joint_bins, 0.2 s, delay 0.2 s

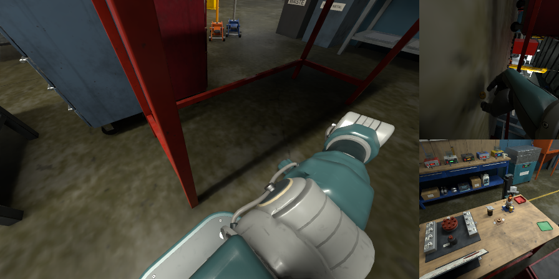R joints 14 84 -110 85 -48 -65 119, 148 -650 24, 5 -78 -63, 100 8 -1, 17, tips 15 24 125, 15 69 126, 6 43 74, -10 40 66, -21 39 60. Torso joints 36. Base. Head -38 50. Camera 111 -51 752, 51 -39 -77, -62 -79 0

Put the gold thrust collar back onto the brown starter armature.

127 125 128 125 128 128 129 46 128 128 128 128 128 128 128 128 128 128 128 128 128 128 128 128 128 128 128 128 128
